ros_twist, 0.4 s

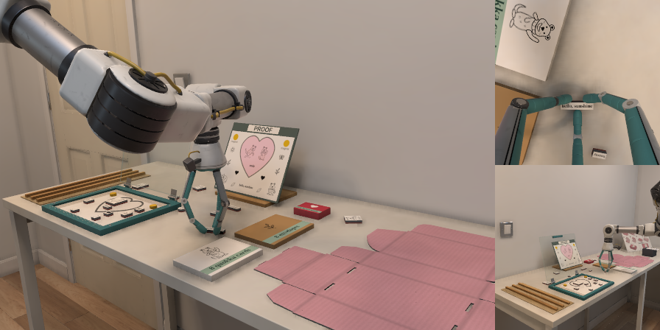R 182 -574 12, 0 0 -100, 85 52 0, 22, tips 0 -17 199, 15 8 199, -15 9 199. Base. Camera -802 -563 394, 97 -10 -23, -11 -99 -4

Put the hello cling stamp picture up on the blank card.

twist: {linear: {x: 0.002, y: 0.002, z: 0.029}, angular: {x: -0.01, y: 0.00, z: 0.01}}
gripper: {position: 0.002}
thumb: {thumb_x: 0.000, thumb_y: 0.009, thumb_z: -0.003}
index: {index_x: -0.014, index_y: -0.008, index_z: -0.005}
middle: {middle_x: 0.013, middle_y: -0.008, middle_z: -0.005}
cmd_vel: {linear: {x: 0.000, y: 0.000}, angular: {z: 0.000}}
